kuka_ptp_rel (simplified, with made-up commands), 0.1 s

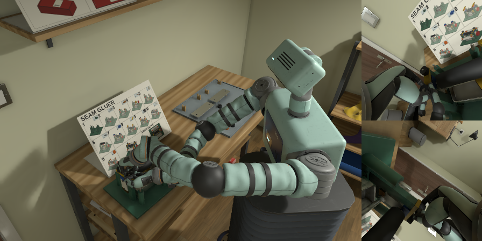R joints 63 7 -56 75 1 -92 26, 631 5 149, 68 -69 -25, 71 70 0, 6, tips 12 26 103, 13 53 105, 6 37 54. L joints 103 33 -97 74 89 -55 72, 629 8 155, 0 1 -100, -95 30 0, 8, tips 18 -25 104, 13 -54 105, 6 -37 54. Torso joints 254. Base. Camera 462 764 992, -3 -79 -61, -100 4 0

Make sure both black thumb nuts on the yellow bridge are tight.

R: PTP_REL {A1 0.72, A2 -2.33, A3 1.22, A4 -3.54, A5 -0.71, A6 -2.00, A7 1.66}
R: GRIP(0.0)
L: PTP_REL {A1 -0.82, A2 0.43, A3 1.09, A4 -0.38, A5 1.23, A6 1.13, A7 -5.28}
L: GRIP(0.0)
